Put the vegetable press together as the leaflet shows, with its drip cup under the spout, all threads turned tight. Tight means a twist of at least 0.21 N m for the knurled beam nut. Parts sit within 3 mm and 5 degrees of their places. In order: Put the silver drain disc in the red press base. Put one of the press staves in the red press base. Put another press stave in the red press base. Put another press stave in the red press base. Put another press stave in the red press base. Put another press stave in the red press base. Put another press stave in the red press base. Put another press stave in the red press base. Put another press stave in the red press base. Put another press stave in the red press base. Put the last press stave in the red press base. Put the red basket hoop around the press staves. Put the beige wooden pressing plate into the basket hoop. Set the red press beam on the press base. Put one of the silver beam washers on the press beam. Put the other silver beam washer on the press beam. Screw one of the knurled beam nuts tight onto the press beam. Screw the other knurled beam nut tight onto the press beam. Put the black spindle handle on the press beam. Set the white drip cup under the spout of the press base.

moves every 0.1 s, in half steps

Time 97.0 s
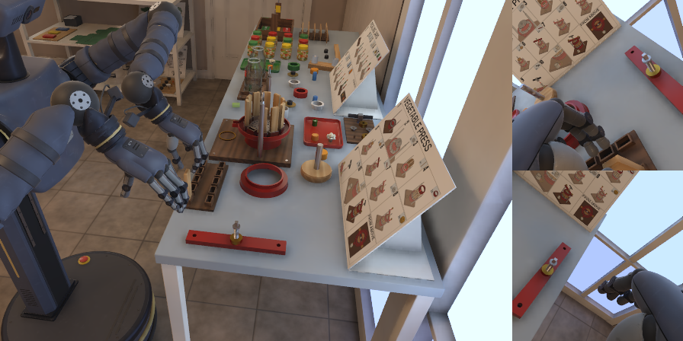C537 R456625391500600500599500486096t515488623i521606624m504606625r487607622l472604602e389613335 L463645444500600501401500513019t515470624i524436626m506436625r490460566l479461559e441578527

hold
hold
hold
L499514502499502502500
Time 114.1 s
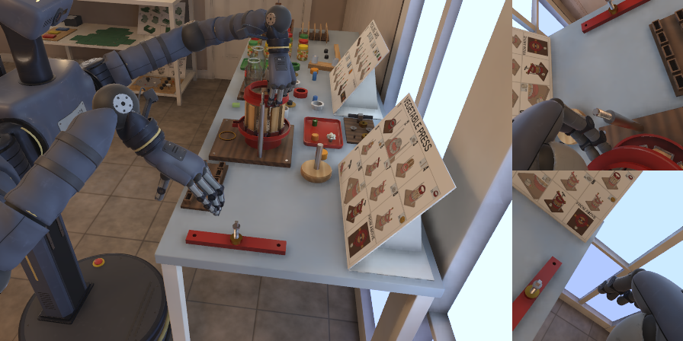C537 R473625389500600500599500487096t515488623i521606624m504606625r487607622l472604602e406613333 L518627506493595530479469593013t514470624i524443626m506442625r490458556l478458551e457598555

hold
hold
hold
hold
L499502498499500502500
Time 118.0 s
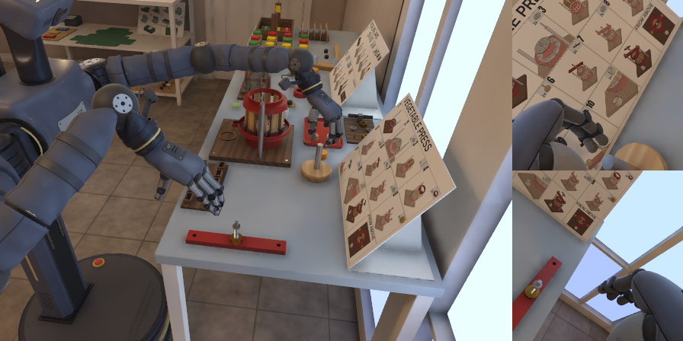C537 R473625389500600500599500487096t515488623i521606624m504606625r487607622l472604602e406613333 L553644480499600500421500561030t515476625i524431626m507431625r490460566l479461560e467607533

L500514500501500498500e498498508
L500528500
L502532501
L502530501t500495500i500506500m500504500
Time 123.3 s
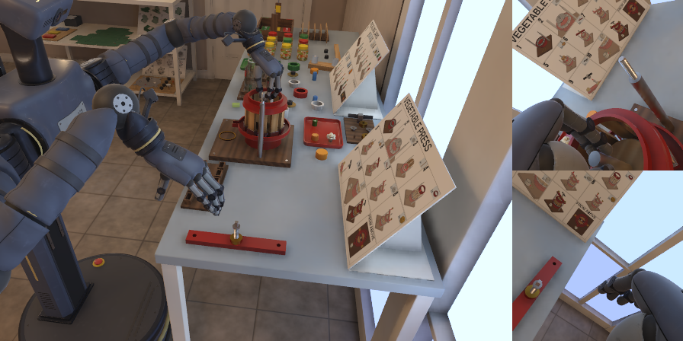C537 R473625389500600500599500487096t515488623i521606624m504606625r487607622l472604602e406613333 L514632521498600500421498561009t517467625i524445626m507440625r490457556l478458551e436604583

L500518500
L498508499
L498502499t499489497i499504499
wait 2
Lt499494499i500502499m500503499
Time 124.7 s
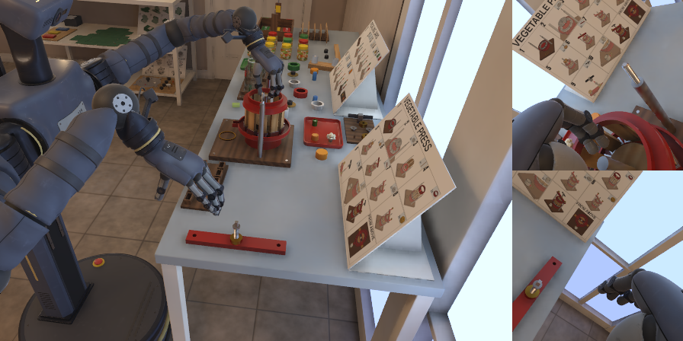C537 R473625389500600500599500487096t515488623i521606624m504606625r487607622l472604602e406613333 L515627520499600500421499562026t516474624i524433625m507433625r490458560l479461555e436604583

L529448436500514500500t499509500i500490500m500491500r500503504l500500502
L543466410500520500500r500502505l500500502e561466428
L549486396500524500500e564474417
L541498389500526500500l501500502e561486414
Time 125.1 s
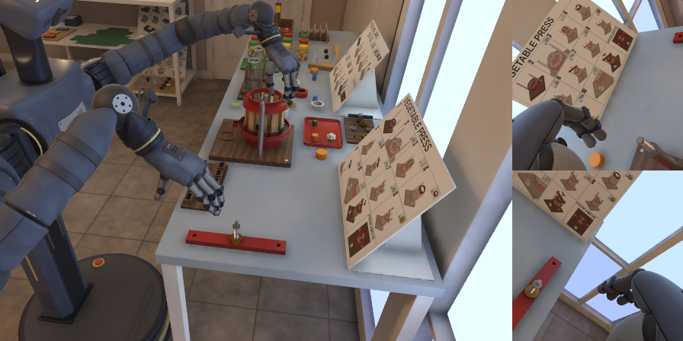C537 R473625389500600500599500487096t515488623i521606624m504606625r487607622l472604602e406613333 L524621500499600501432498574043t515482624i524424625m507424625r490460565l478461557e449597568

L527506385500528500500r500500501l501500502e554496414
L509514384499528498500r500500501e546502422
L492522383499530498500l500500502e535506431
L479526388499530498500l500500501
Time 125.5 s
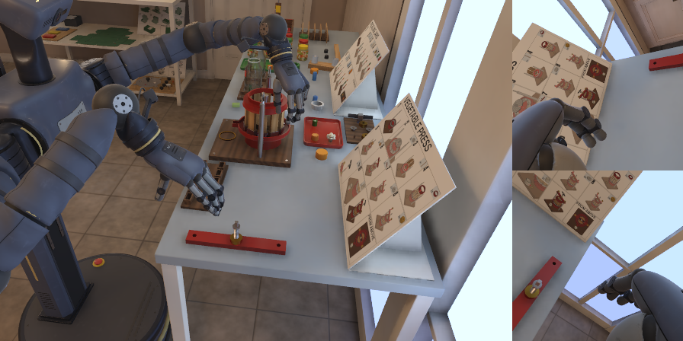C537 R473625389500600500599500487096t515488623i521606624m504606625r487607622l472604602e406613333 L525624474499600501451499587043t515482624i524424625m507424625r490460566l479461559e459597550

L470528389500530500500
L463534391500530500500
L458536394498528499500e519514443
L453536397498528499500e514512444
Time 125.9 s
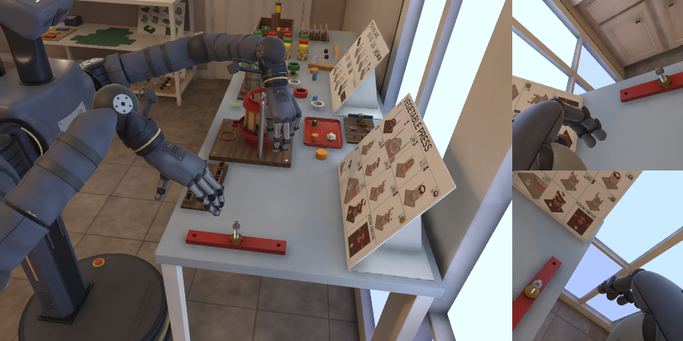C537 R473625389500600500599500487096t515488623i521606624m504606625r487607622l472604602e406613333 L517632451500600501471499596043t515482624i524424625m507424625r490460566l479461560e465601536

L451536398498528499500e514516439
L449538398498528499500e513520433
L451538398500528500500e509522426
L450538400500528500500e507524419
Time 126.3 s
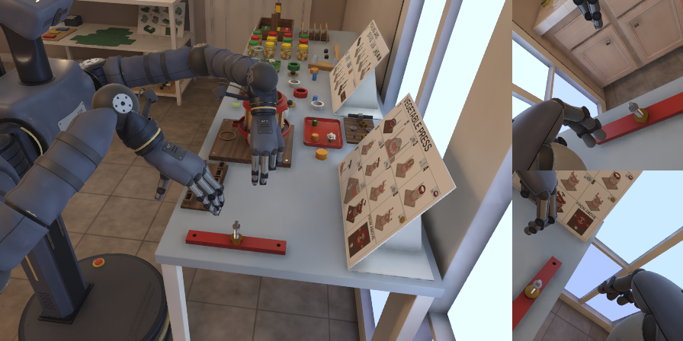C537 R473625389500600500599500487096t515488623i521606624m504606625r487607622l472604602e406613333 L506640428500600501493499600043t515482624i524424625m507424625r490460566l479461560e467604521

L448538399498528499500e501522419
L451540404499526498500e496524420
L458542417501524498500e491524422
L473544448500516500500
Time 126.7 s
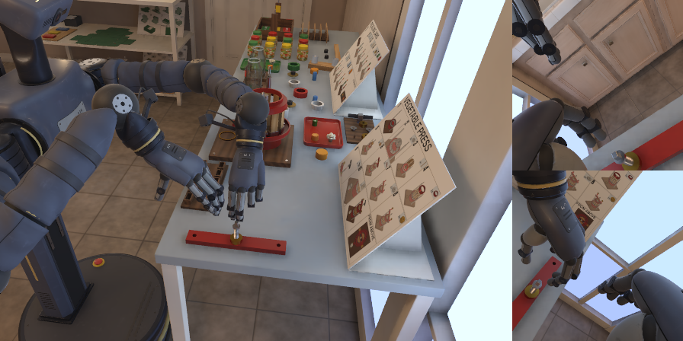C537 R473625389500600500599500487096t515488623i521606624m504606625r487607622l472604602e406613333 L496649408500600501512499599043t515482624i524424625m507424625r490460566l479461560e467610503

L489542480
L499526498
L499508502498500499500
hold
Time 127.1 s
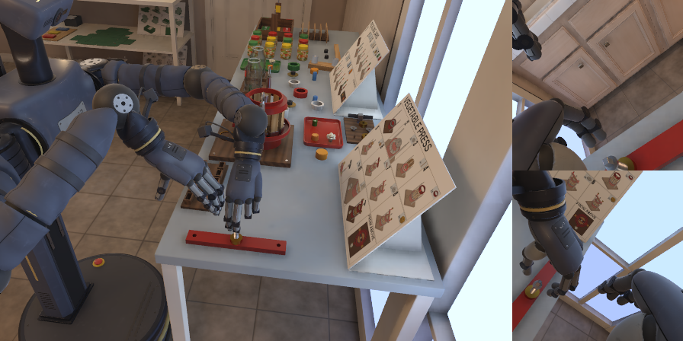C537 R473625389500600500599500487096t515488623i521606624m504606625r487607622l472604602e406613333 L495654407500600500513500599043t515482624i524424625m507424625r490460566l479461560e467613501

hold
L500520500
L502538501
L502546501
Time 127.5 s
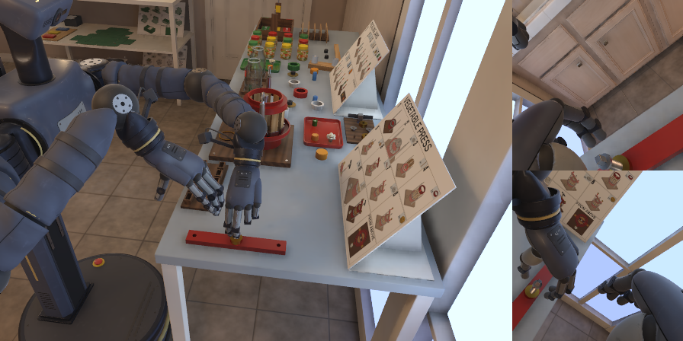C537 R473625389500600500599500487096t515488623i521606624m504606625r487607622l472604602e406613333 L495659407500600500513500599043t515482624i524424625m507424625r490460566l479461560e467616501

L500544500
L500542500
L500542500e500518500
L500538500e502512501
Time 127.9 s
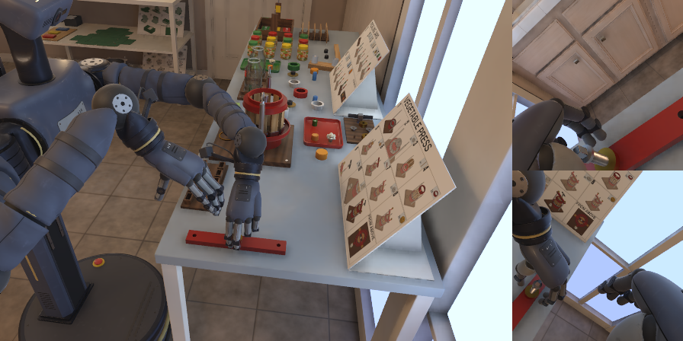C537 R473625389500600500599500487096t515488623i521606624m504606625r487607622l472604602e406613333 L496669407500600500513500599043t515482624i524424625m507424625r490460566l479461560e467621501

L500534500t500496500i500504500m500504500
L500520500t500495500i500505500
Li500505500m500504500
Lt500496500i500505500m500504500
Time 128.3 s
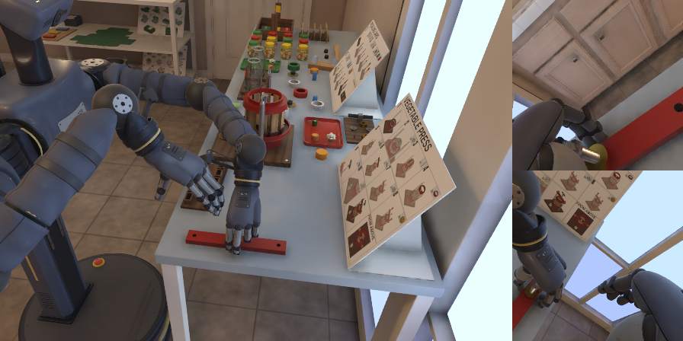C537 R473625389500600500599500487096t515488623i521606624m504606625r487607622l472604602e406613333 L496672407500600500513500599035t515478624i524428625m507428625r490460566l479461560e467623501

Lt500496500i500505500m500504500
Lt500499500i500505500m500504500
Li500501500m499500500
Lt500494499i499503499m500502499r500500499l500500499
Lt501488498i499505499m500503499r500500497l501500497
Lt501486497i499506498m500505498
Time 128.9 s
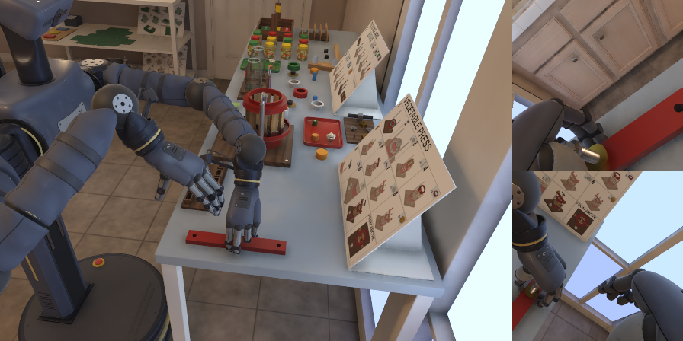C537 R473625389500600500599500487096t515488623i521606624m504606625r487607622l472604602e406613333 L496672407500600500513500599031t515477624i524431626m506431625r490460566l478461559e467623501

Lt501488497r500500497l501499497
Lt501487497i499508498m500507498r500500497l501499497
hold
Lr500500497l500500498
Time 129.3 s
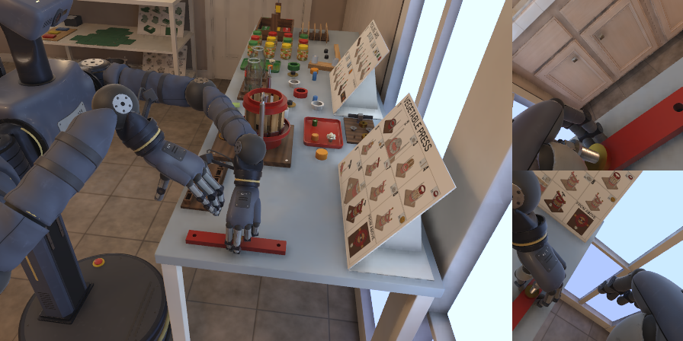C537 R473625389500600500599500487096t515488623i521606624m504606625r487607622l472604602e406613333 L496672407500600500513500599029t515476624i524431625m507431625r490460561l479460555e467623501

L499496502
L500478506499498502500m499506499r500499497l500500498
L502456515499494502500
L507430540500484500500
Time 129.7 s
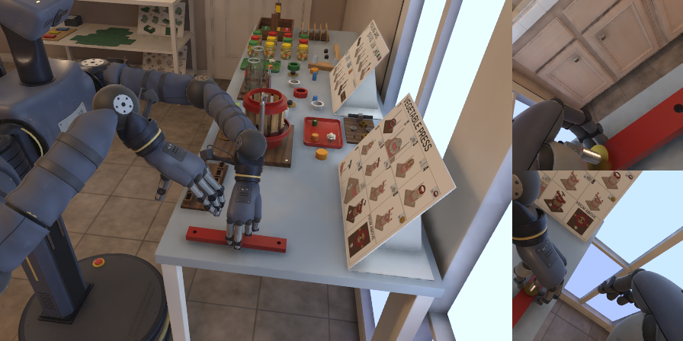C537 R473626389500600500599500487096t515488623i521606624m504606625r487607622l472604602e406613333 L496668408499600500511500599029t515476624i524431625m506431625r490459558l479460552e468621503

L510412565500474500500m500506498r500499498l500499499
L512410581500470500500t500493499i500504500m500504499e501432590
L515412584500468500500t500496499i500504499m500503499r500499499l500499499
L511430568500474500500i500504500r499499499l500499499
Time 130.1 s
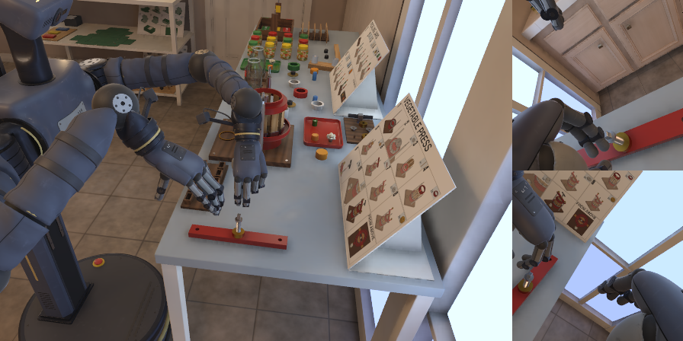C537 R473625389500600500599500487096t515488623i521606624m504606625r487607622l472604602e406613333 L499649424500600500489500599008t516462622i523440624m506438623r490458557l478459551e468607521

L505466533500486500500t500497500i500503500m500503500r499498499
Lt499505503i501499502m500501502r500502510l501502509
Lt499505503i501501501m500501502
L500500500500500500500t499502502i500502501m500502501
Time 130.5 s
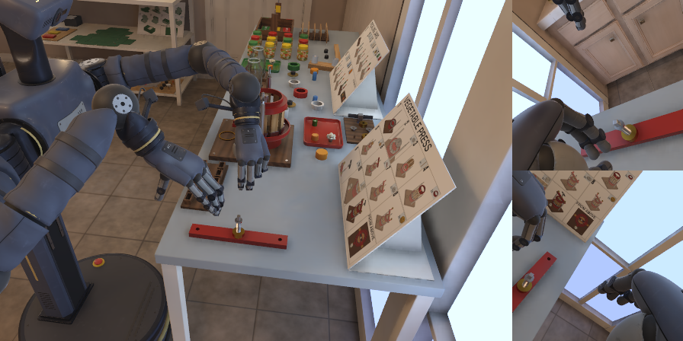C537 R473626389500600500599500487096t515488623i521606624m504606625r487607622l472604602e406613333 L499645428500600500483500599009t515464624i524441625m506440625r490460564l479461558e467604526

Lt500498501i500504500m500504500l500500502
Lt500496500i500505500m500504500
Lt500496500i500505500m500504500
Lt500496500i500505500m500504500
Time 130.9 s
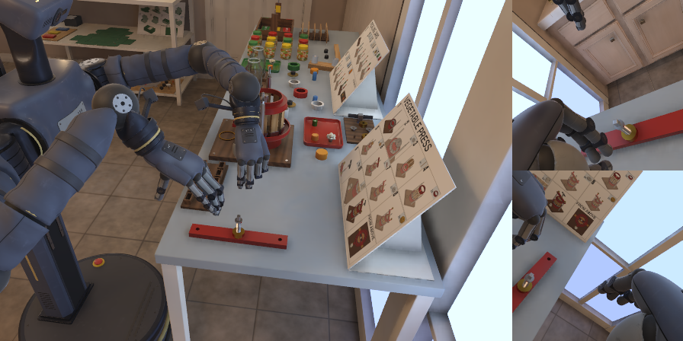C537 R473625389500600500599500487096t515488623i521606624m504606625r487607622l472604602e406613333 L499645429500600499483501598001t515461624i524446626m506445625r490460566l479461560e467604526

L500504494500504500500t500508500i500491500m500493500
L496510478500512500500t500517500i501481500m500483500
L493520458500522500500t500521500i501479500m500481500
L489530436500534500500i500485500m500486500
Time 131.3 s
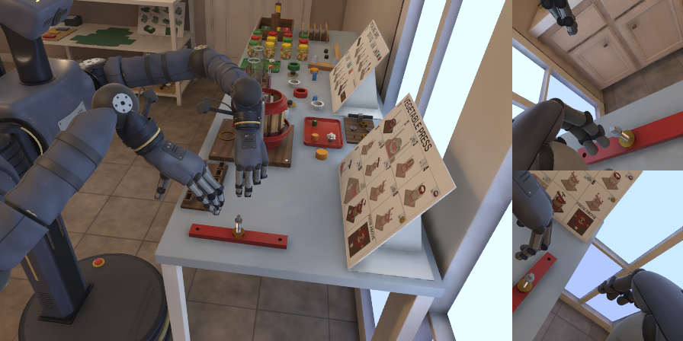C537 R473625389500600500599500487096t515488623i521606624m504606625r487607622l472604602e406613333 L498647424500600499492501600029t515475625i525431626m506431625r490460566l479461560e468607521

L489534430502538501500i499493500
L491532445502530501500
L495524467500518500500
hold
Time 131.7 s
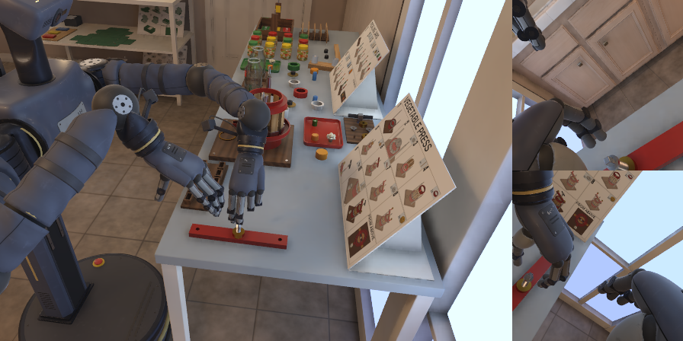C537 R473626388500600500599500487096t515488623i521606624m504606625r487607622l472604602e406613333 L497654412500600501514500599043t515482624i524424626m506424625r490460566l479461560e468614505

hold
hold
L500500500
hold
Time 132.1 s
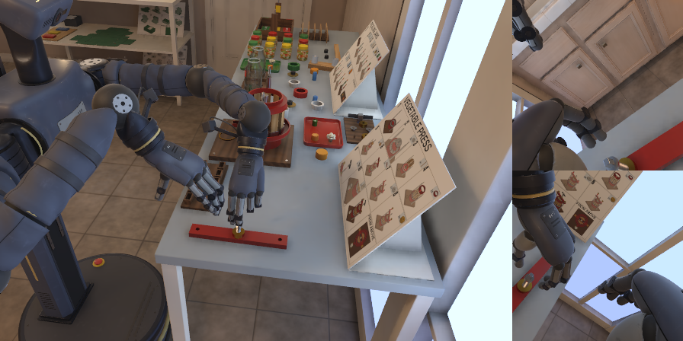C537 R473625389500600500599500487096t515488623i521606624m504606625r487607622l472604602e406613333 L497654412500600500514500599043t515482624i524424626m506424625r490460566l479461560e468614505

L500502500
L500514500
L500532500e502514501
L500544500e500516506
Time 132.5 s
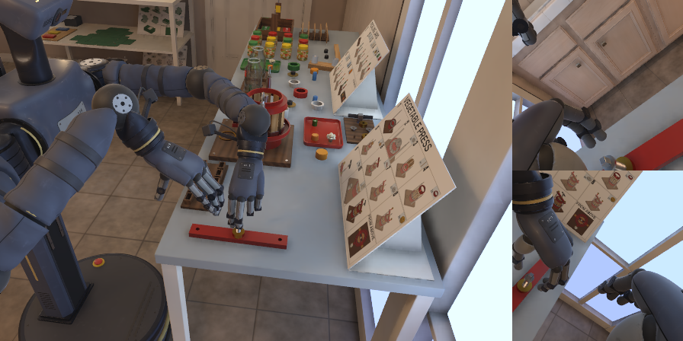C537 R473625389500600500599500487096t515488623i521606624m504606625r487607622l472604602e406613333 L497657412500600500514500599043t515482624i524424626m506424625r490460566l479461560e468616505

L500546500
L499544502
L499542502
L500540500
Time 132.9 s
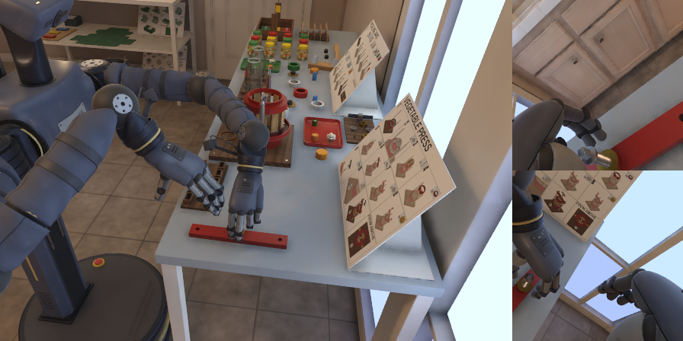C537 R473625389500600500599500487096t515488623i521606624m504606625r487607622l472604602e407613333 L497667412500600500514500599043t515482624i524424626m506424625r490460566l479461560e468621506

L500536500t500497500i500503500m500502500
L500524500t500494500i500506500m500505500
Li500506500
Lt500495500i500506500m500505500
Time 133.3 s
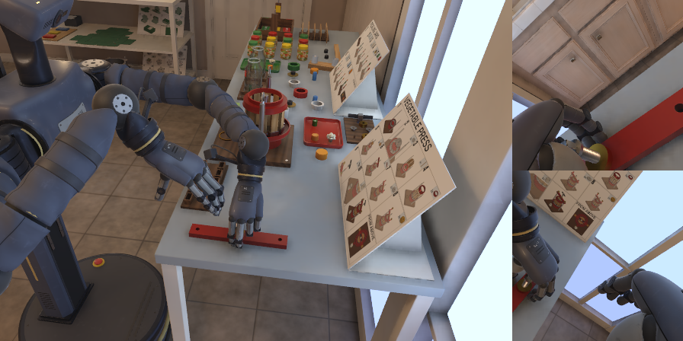C537 R473625389500600500599500487096t515488623i521606624m504606625r487607622l472604602e407613333 L497672412500600500514500599034t515478624i524429626m506428625r490460566l479461560e468624506

Lt500501500i500506500m500505500
Lt500501500i500501500m500505500
Lt500496499i500503499m500501500
Lt501488498i499505499m500502499r500499498l500500498
Lt501482496i499508498m500505498r500500497
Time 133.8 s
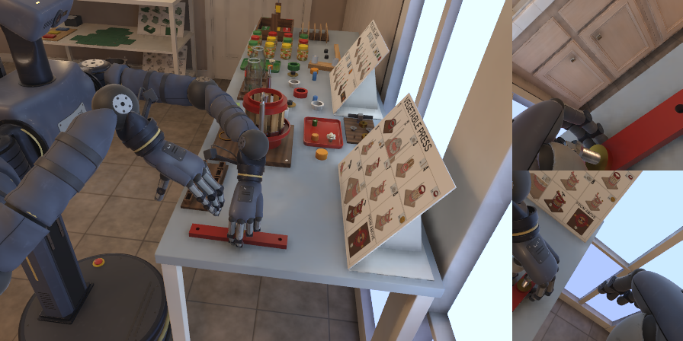C537 R473625389500600500599500487096t515488623i521606624m504606625r487607622l472604602e407613333 L497672412500600500514500599031t515477624i524432626m506431625r490460566l479461559e468624506

Lt501481495i499509497m500507497r500500497l501500497
Li499511497m500508497r500500497
Lr500500497l501499497
Lr500500497
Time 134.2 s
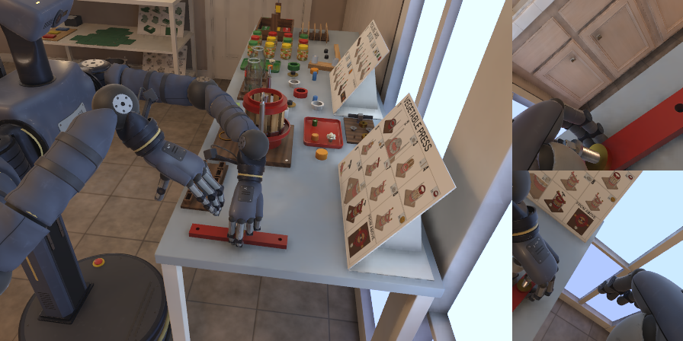C537 R473625389500600500599500487096t515488623i521606624m504606625r487607622l472604602e407613333 L497672412500600500514500599029t515476624i524432625m506432625r490460562l479460556e468624506

Lr500500497l500500498
Lr500500497l500500498
hold
L498498499r500499498l500499498
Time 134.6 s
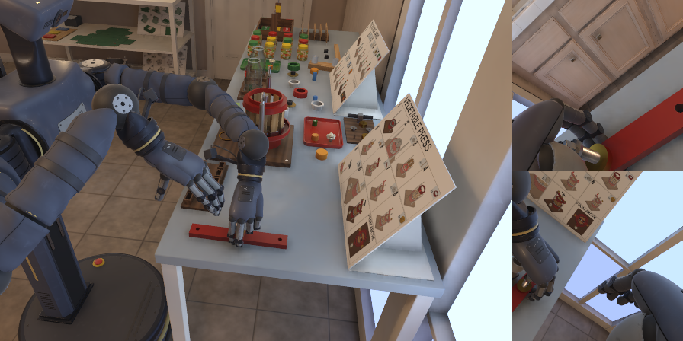C537 R473625389500600500599500487096t515488623i521606624m504606625r487607622l472604602e407613333 L497672412500600500514500599029t515476624i524432625m506432625r490460558l479460553e468624506

L499482504
L501462511500498500500
L505436533498486499500t502482496r499499499l500499499e507456540
L508418559500476500500e505440568
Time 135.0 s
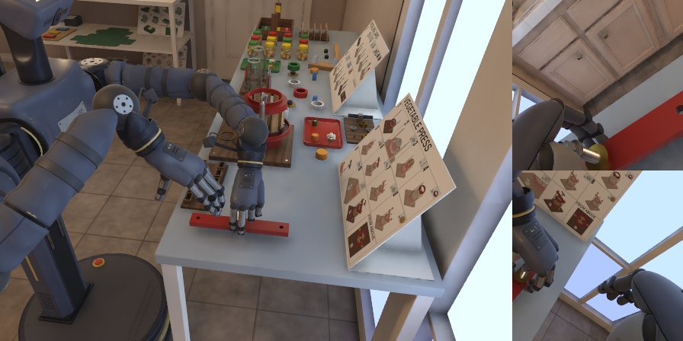C537 R473625388500600500599500487096t515488623i521606624m504606625r487607622l472604602e406613333 L498663417500600500507500600029t515476624i524432625m506432625r490459557l478459552e469619510

L512408574500470500500e499438583
L512408579500468500500r500498499e493444581
L514404579500468500500e485438579
L512406579500468500500e481442572
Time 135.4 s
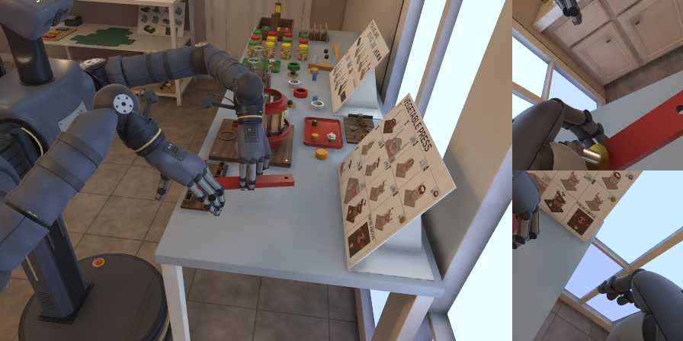C537 R473626389500600500599500487096t515488623i521606624m504606625r487607622l472604602e406613333 L501643434500600500483500599029t515476624i524432625m506432625r490457556l478458551e467606528

L511406578500466500500e477444566
L512408581500466500500e471444562
L513414585500466500500e468450561
L514418587502464501500e464456558
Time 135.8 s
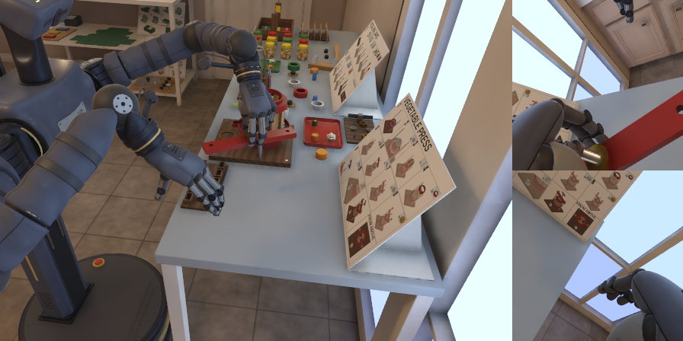C537 R473626389500600500599500487096t515488623i521606624m504606625r487607622l472604602e406613333 L503624452501600499458501591029t515476624i524432625m506432625r490457556l478458551e461594543

L515424592502462501500e463460556
L515430598500460500500e460466557
L515438604500456500500e458472559
L518448609502454501500e459480555
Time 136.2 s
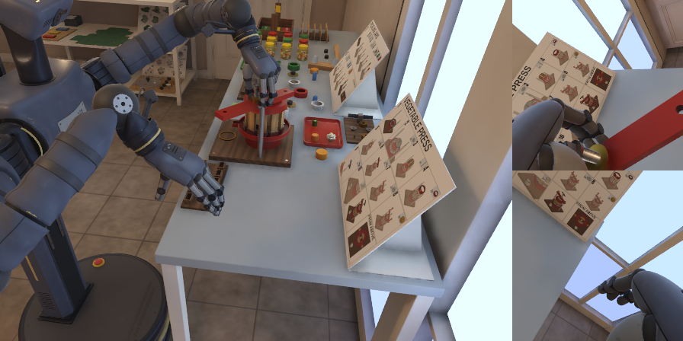C537 R473625389500600500599500487096t515488623i521606624m504606625r487607622l472604602e406613333 L507610474500600499431501572029t515476624i524432625m506432625r490457556l478458551e452587556

L519464612502454501500e457486554
L519478614500452500500e457494554
L518488618500450500500e460502553
L518496618502452501500t503482495e463506548
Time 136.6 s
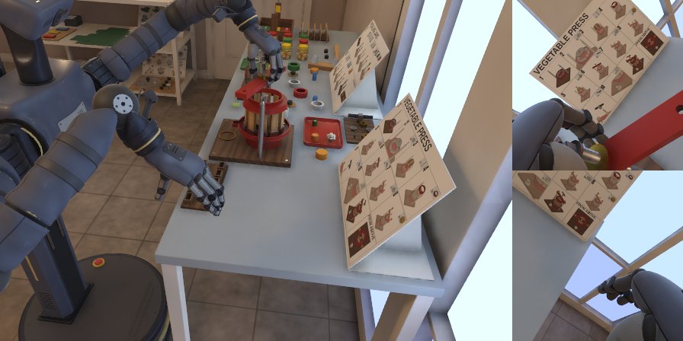C537 R473625389500600500599500487096t515488623i521606624m504606625r487607622l472604602e406613333 L511606500500600499409501542029t515476624i524432625m506432625r490457556l478458551e443586568

L519500614502454501500e465508542
L519502606500456500500e469508535
L513508577500466500500
L506518543502480501500
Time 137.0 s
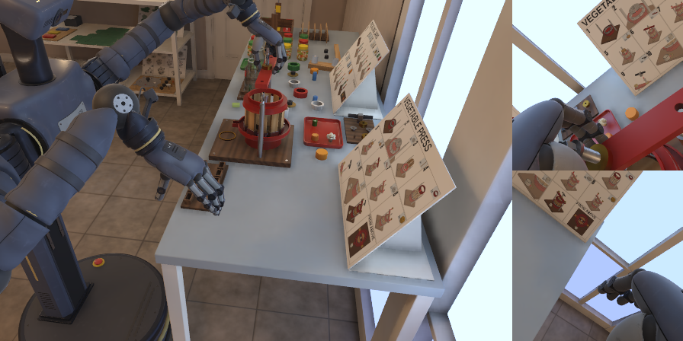C537 R473625389500600500599500487096t515488623i521606624m504606625r487607622l472604602e406613333 L514608520500600499401500515029t516476624i524432626m506432625r490457556l478458551e436588576

L501514517
L501506504
hold
L499496498
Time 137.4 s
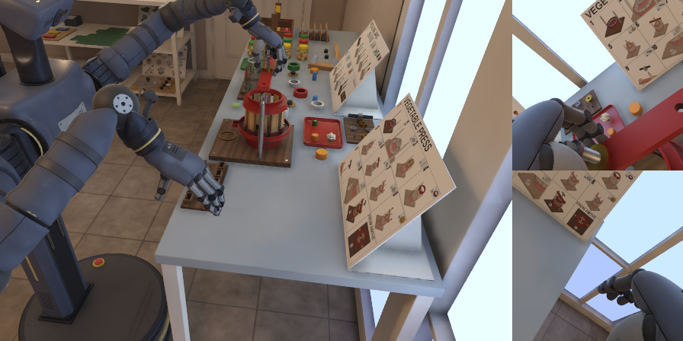C537 R473625389500600500599500487096t515488623i521606624m504606625r487607622l472604602e406613333 L515610521500600500401500513029t516476624i524432626m506432625r490457556l478458551e436590577

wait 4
L498496499
hold
hold
hold
L498502499500498500500
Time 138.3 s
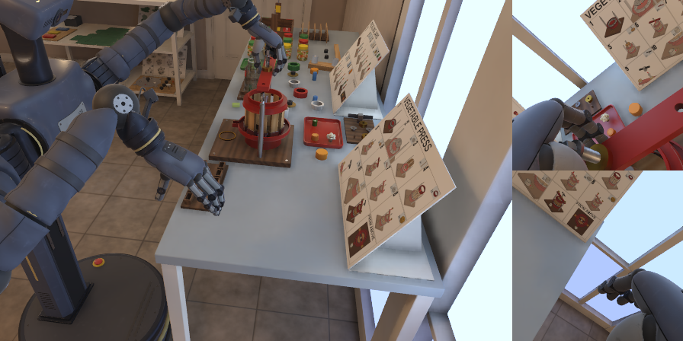C537 R473625389500600500599500487096t515488623i521606624m504606625r487607622l472604602e406613333 L515610521500600500401500513029t516476624i524432626m506432625r490457556l478458551e436589577

L498508501
L499510502
L499508502
L498508499
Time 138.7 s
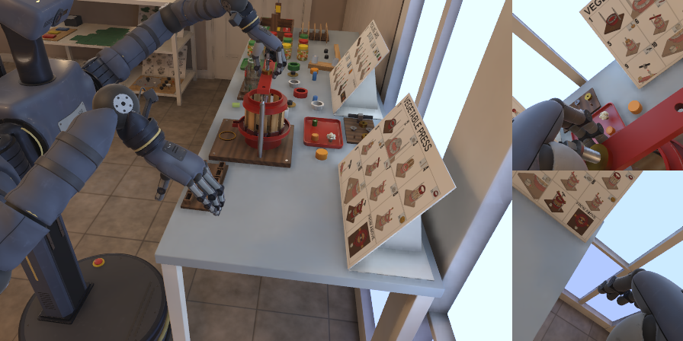C537 R473625389500600500599500487096t515488623i521606624m504606625r487607622l472604602e406613333 L515613522500600500401500513029t516476624i524432626m506432625r490457556l478458551e435590578

L498508499
L498508499
L500508500
L500508500
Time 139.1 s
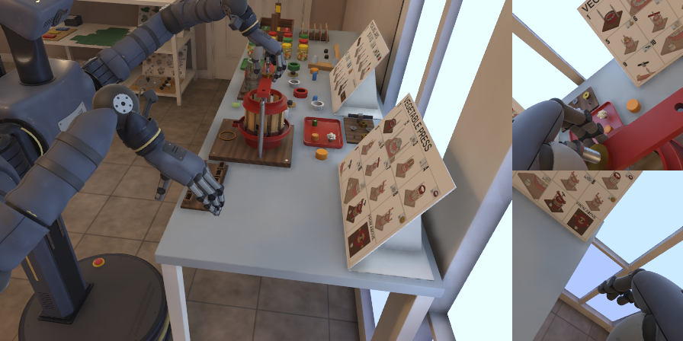C537 R473625389500600500599500487096t515488623i521606624m504606625r487607622l472604602e406613333 L515615522500600500401500513029t516476624i524432626m506432625r490457556l478458551e435592579

L498508499
L498508499
L498508499
L498508499
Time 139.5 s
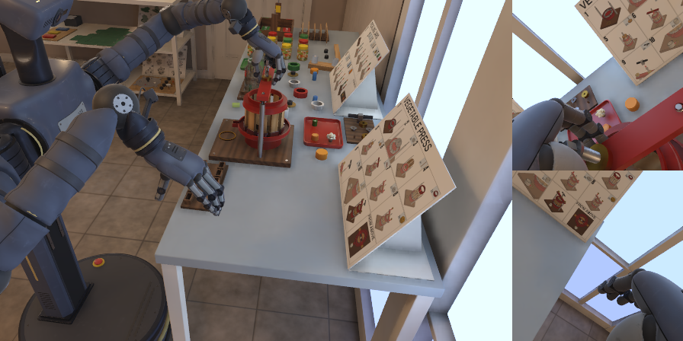C537 R473625389500600500599500487096t515488623i521606624m504606625r487607622l472604602e406613333 L514618522500600500401500513029t516476624i524432626m506432625r490457556l478458551e435593579

L498508499
L500508500
L500508500
L498508499
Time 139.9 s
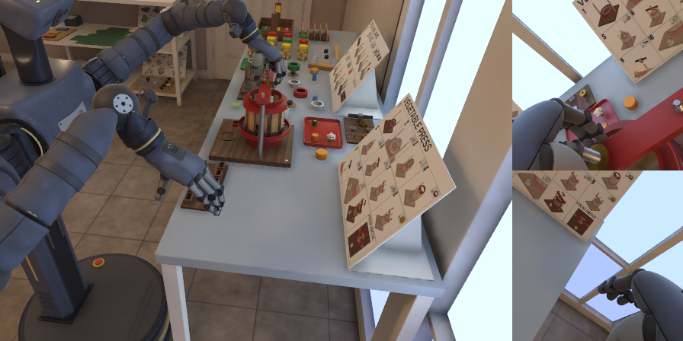C537 R473625389500600500599500487096t515488623i521606624m504606625r487607622l472604602e406613333 L515621521500600500401500513029t516476624i524432626m506432625r490457556l478458551e435594580

L498508499
L498508499
L498506499
hold
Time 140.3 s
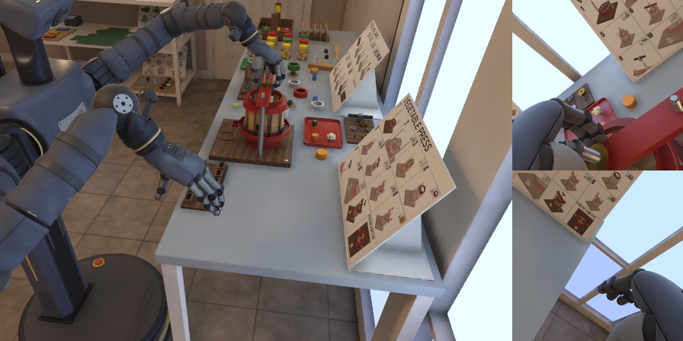C537 R473625389500600500599500487096t515488623i521606624m504606625r487607622l472604602e406613333 L514622521500600500401500513029t516476624i524432626m506432625r490457556l478458551e435595580

hold
Lt500491498i499505499m500504499
L498498499t500501500i500501500m500501500
L498498499500498500500t500501500i500499500m500498500
Lt500502500i500497500m500497500
L498498499t500503500i500496500m500496500
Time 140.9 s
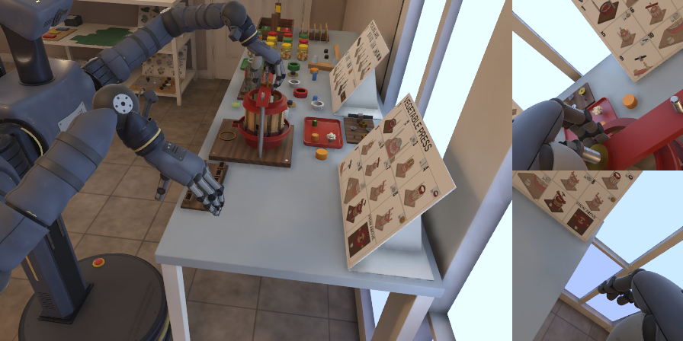C537 R473625389500600500599500487096t515488623i521606624m504606625r487607622l472604602e406613333 L514622521500600500401500512033t516478625i524430626m507430625r490457556l478458551e435595580

L498494499t500504500i500495500m500496500r500501502l500501501
L500476500r500500504l500502504
L502456507500502500500t500501500r500501504l500501503e498480493
L508446538500510500500r500503504l501501505e489486503
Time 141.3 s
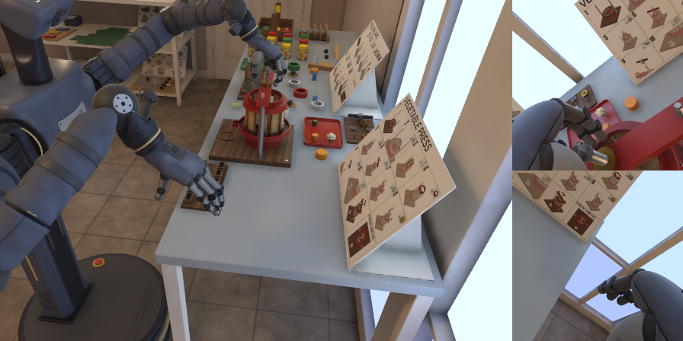C537 R473625389500600500599500487096t515488623i521606624m504606625r487607622l472604602e406613333 L514617522500600500401500512041t516481624i524425626m507426625r490458560l478460554e435593579

L514446573500518500500t499496500i499504500m500503500r500502507l501501505e483502514
L520468604500524500500t500494499i499504499m500502499r500501505e481516522
L525496622500528500500t500497500m500503500e483526524
L527520622500530500500t500495499i500503499m500502499e485532523
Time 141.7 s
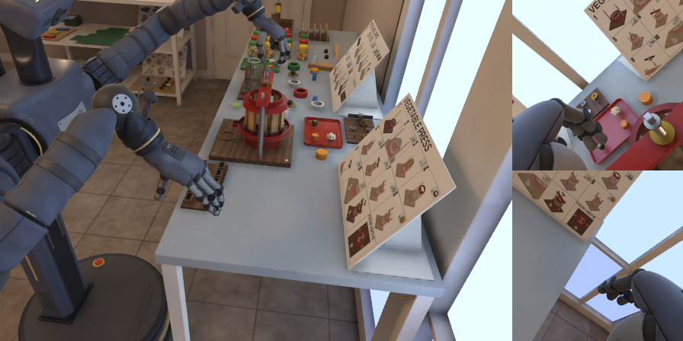C537 R473625389500600500599500487096t515488623i521606624m504606625r487607622l472604602e406613333 L518610542500600500404500529033t515477624i523429625m507428625r490460565l479461559e431595583

L525538616501530498500t500500501i500500501m500501500r500500501e491532518
L521552608501526498500t500496499i500502500m500502500r500500499e496530513
L519558599502524501500t500502500i500499500m500500501r500500501
L515550575502518501500
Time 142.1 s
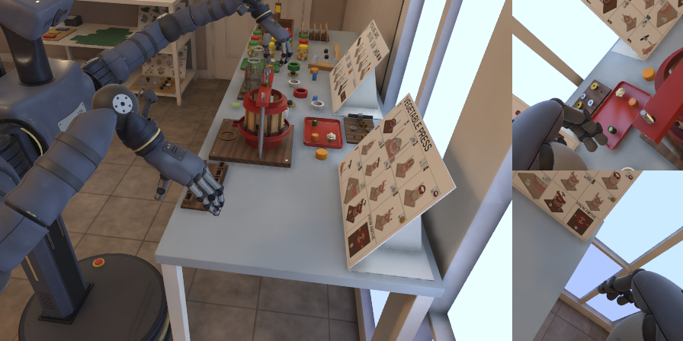C537 R473625389500600500599500487096t515488623i521606624m504606625r487607622l472604602e406613333 L523620567500600500412500548029t515474624i523431625m506430625r490460565l479461559e431602586

L510534551501512498500r500500501
L505516524501506498500
hold
hold
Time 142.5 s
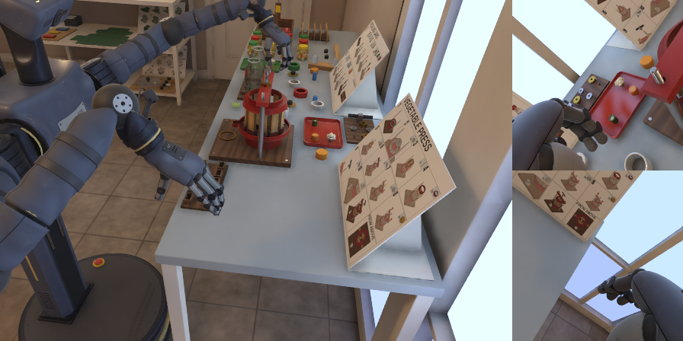C537 R473625389500600500599500487096t515488623i521606624m504606625r487607622l472604602e406613333 L525625573500600500415501553033t515477624i524429625m507429625r490460566l479461559e432604586

hold
hold
L499500502
B500500504
